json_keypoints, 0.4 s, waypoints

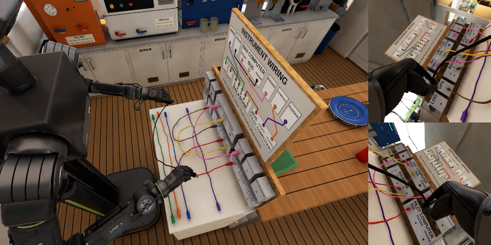R 429 -171 957, 78 6 -63, 53 49 70, 4, tips 13 28 104, 14 50 106, 6 38 52, -8 36 47, -18 35 43. L 427 227 954, 77 -7 -63, -52 50 -70, 4, tips 14 -28 105, 13 -52 106, 5 -38 52, -8 -36 47, -18 -35 42. Base. Camera 353 -406 1661, 13 56 -82, 97 -24 -1
{"right": {"points": [336.1, -177.8, 1031.8, 423.0, -176.4, 948.3, 435.5, -164.9, 964.8], "thumb": [12.9, 27.9, 104.0], "index": [14.3, 50.2, 105.7], "middle": [5.6, 38.1, 52.5], "ring": [-8.3, 35.5, 47.2], "little": [-18.4, 34.8, 42.6]}, "left": {"points": [334.0, 235.7, 1029.8, 420.8, 233.0, 946.1, 433.2, 221.1, 962.7], "thumb": [14.2, -28.3, 104.9], "index": [12.8, -51.7, 105.9], "middle": [5.1, -38.0, 52.1], "ring": [-8.5, -35.8, 46.6], "little": [-18.2, -34.9, 42.5]}, "base": [0.0, 0.0, 0.000]}

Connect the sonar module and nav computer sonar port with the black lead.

{"right": {"points": [379.4, -165.9, 1020.4, 476.1, -129.1, 958.8, 482.6, -122.1, 976.4], "thumb": [16.3, 47.0, 97.0], "index": [16.3, 30.4, 96.7], "middle": [5.5, 38.1, 52.5], "ring": [-8.3, 36.5, 46.2], "little": [-17.9, 34.0, 43.2]}, "left": {"points": [374.6, 261.6, 1018.2, 470.9, 223.5, 956.8, 477.3, 216.4, 974.4], "thumb": [15.3, -40.6, 100.6], "index": [14.8, -40.2, 101.8], "middle": [5.1, -38.0, 52.2], "ring": [-9.0, -35.3, 47.1], "little": [-17.6, -34.1, 43.1]}, "base": [0.1, 0.0, 0.000]}
